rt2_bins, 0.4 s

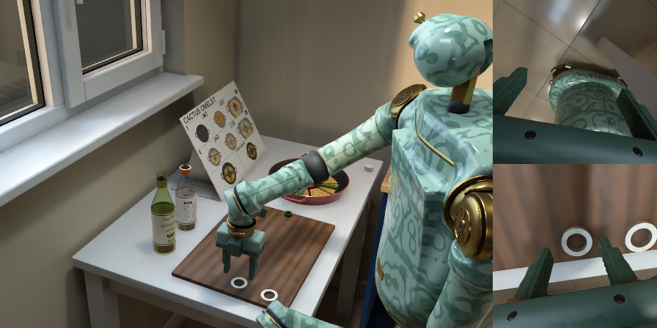R 464 -112 818, 0 -1 -100, -94 33 0, 56. L 377 165 709, 0 0 -100, 0 -100 0, 110. Base. Camera 442 931 1662, 1 -89 -46, -100 -4 4

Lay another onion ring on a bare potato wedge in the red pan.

0 128 129 124 128 128 129 126 128 128 128 128 128 128 0 128 128 128
